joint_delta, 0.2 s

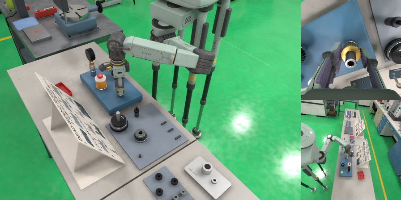R joints -71 103 69 125 67 98 -21, 584 35 94, 0 0 -100, 60 80 0, 41. Torso joints 617. Base. Camera 1191 739 908, -55 -46 -70, -66 75 2

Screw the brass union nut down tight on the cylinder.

R503493498502504504775492 B500500500
